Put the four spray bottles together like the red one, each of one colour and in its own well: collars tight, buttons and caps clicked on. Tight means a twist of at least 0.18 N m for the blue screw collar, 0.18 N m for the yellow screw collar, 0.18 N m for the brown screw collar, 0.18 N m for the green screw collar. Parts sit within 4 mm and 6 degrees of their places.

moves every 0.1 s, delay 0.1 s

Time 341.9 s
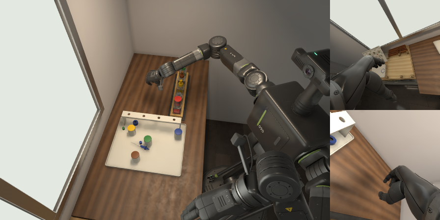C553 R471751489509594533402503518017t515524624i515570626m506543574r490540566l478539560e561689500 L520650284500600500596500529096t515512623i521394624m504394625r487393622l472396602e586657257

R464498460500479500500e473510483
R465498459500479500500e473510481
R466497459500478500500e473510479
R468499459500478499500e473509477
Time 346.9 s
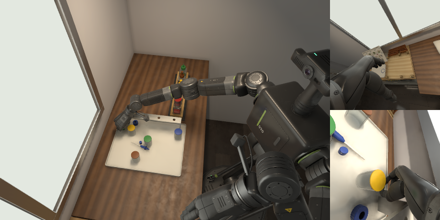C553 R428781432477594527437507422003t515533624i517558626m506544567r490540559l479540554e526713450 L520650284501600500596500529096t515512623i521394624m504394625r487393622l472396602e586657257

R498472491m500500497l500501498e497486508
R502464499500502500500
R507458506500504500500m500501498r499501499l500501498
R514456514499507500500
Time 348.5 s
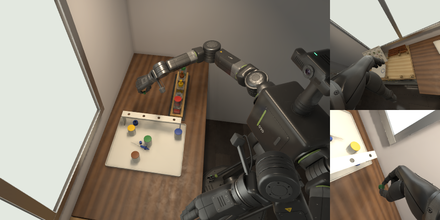C553 R465742475498594534402505480003t515533624i517557626m506545563r490543556l478542551e560688499 L520650285501600500596500529096t515512623i521394624m504394625r487393622l472396602e586657257

R535499541500518500500
R535499541500518500500
R535500541500518500500
R534501541500518500500t503513496
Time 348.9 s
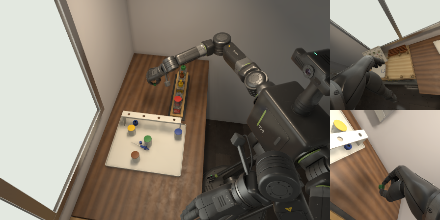C553 R480743493506594534400505506003t515533624i517557626m506545563r490543556l478542551e573681505 L520650285501600500596500529096t515512623i521394624m504394625r487393622l472396602e586657257

R534501541500518500500e528484508
R535501541500518500500e527487506
R535501541501518500500
R534502542501518500500
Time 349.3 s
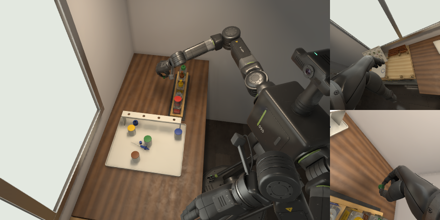C553 R494744511514594531405504532003t516533624i517557626m506545563r490543556l478542551e584675508 L520650285501600500596500529096t515512623i521394624m504394625r487393622l472396602e586657257

R534502542500518500500
R534501541500518500500
R535501541501518500500
R534502540501517500500
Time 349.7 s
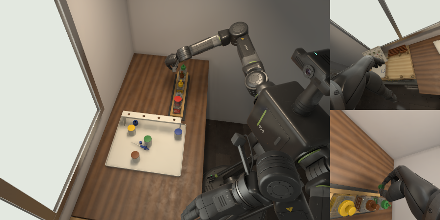C553 R509745528521594527417503555003t516533624i517557626m506545563r490543556l478542551e593669508 L520650285500600500596500529096t515512623i521394624m504394625r487393622l472396602e586657257

R532502539501517500500
R529503535500515500500
R524503530500513500500
R517503520501509500500
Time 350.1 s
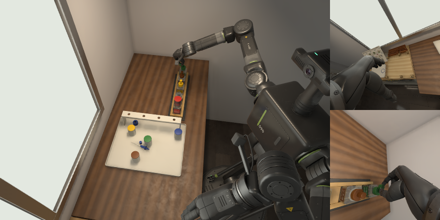C553 R521747543526594521430503572003t516533624i517557626m506545563r490543556l478542551e597666508 L520650285500600500596500529096t515512623i521394624m504394625r487393622l472396602e586657257

R510502511501505500500e503504501
Re502504501
hold
R500499499
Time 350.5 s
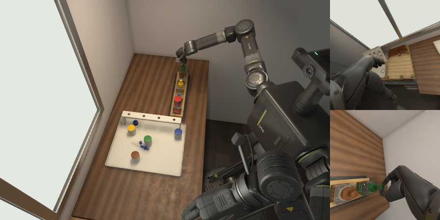C553 R524748546527594521434503575003t516533624i517557626m506545563r490543556l478542551e598667508 L520650285500600500596500529096t515512623i521394624m504394625r487393622l472396602e586657257

hold
Rt502516495i502485494
R501500499t503524492i503477490l500500501
R502501500t503525491i504476489
R502502500t503525490
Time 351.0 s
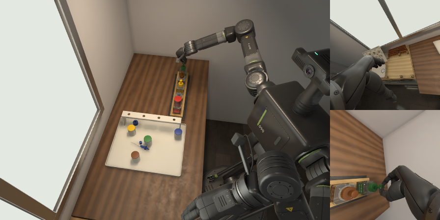C553 R524748546527594521434503575002t517534624i517557626m506545563r490543556l478542551e598667508 L520650285500600500596500529096t515512623i521394624m504394625r487393622l472396602e586657257

R501502500i504475488
R501503499
R500504499
R500504499
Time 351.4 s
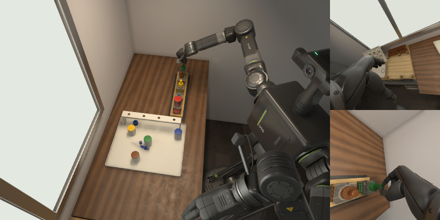C553 R524750547527594521434503575002t517534624i517558626m506545563r490543556l478542551e597667508 L520650285500600500596500529096t515512623i521394624m504394625r487393622l472396602e586657257

R500504499
R500499499
hold
hold
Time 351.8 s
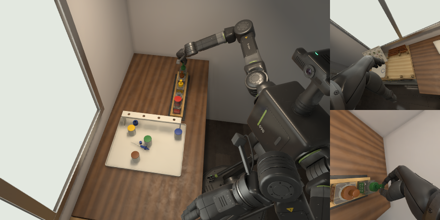C553 R524750547527594521434503575002t517534624i517558626m506545563r490543556l478542551e597667508 L520650285500600500596500529096t515512623i521394624m504394625r487393622l472396602e586657257

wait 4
R500499499
R500501499
R500503499
R500504499
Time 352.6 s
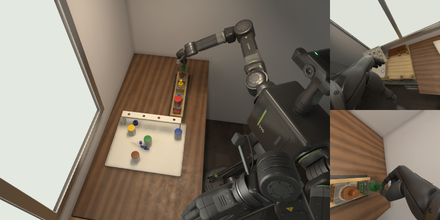C553 R524750547527594521434502575002t516534624i517557625m506545563r490543556l478542551e597667508 L520650285500600500596500529096t515512623i521394624m504394625r487393622l472396602e586657257

R500505499
R499506499
hold
hold
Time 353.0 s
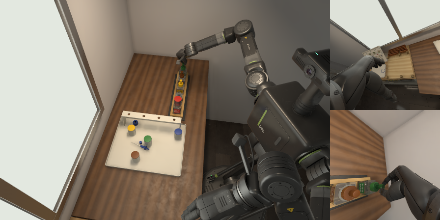C553 R524752547527594521434502575002t516534624i517557625m506545563r490543556l478542551e596667508 L521650284500600500596500529096t515512623i521394624m504394625r487393622l472396602e586657257

R500503498
hold
R500499499
hold
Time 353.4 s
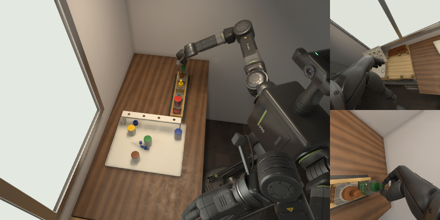C553 R524752547527594521434502575002t516534624i517557625m506545563r490543556l478542551e596667508 L521650285500600500596500529096t515512623i521394624m504394625r487393622l472396602e586657257

hold
hold
hold
R500498499
hold
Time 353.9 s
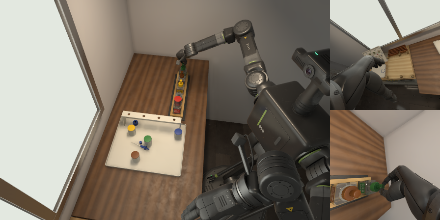C553 R524752547527594521434503575002t516534624i517557625m506545563r490543556l478542551e597667508 L520650285500600500596500529096t515512623i521394624m504394625r487393622l472396602e586657257

hold
R500499499
Rt501515495i502484494
R500501499t500503499i500497499
R500502499t500499500i500501500
Rt501499500i501501500
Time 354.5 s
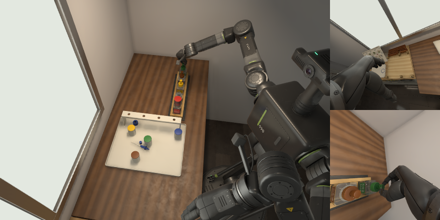C553 R524752547527594521434503575004t516532624i516559626m506545563r490543556l478542551e596667508 L520650284500600500596500529096t515512623i521394624m504394625r487393622l472396602e586657257

Rt500499500i500502500
R500501499t501498500i500502500
Rt500494500i499507500m500499503r500499502l500499502
Rm500500504r500499504
